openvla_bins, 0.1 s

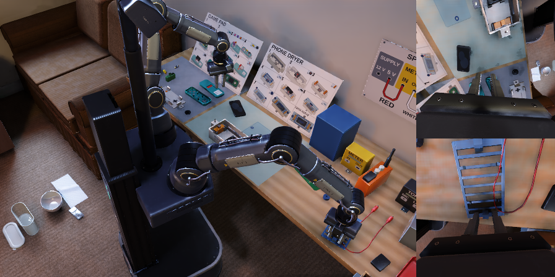R 462 358 1336, 0 70 71, 78 45 -44, 30. L 55 -252 1723, 0 70 71, -96 20 -20, 21. Base. Camera 2010, 0 -70 -71

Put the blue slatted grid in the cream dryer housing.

128 129 129 127 128 128 0 128 128 128 128 128 128 48 128 128 128
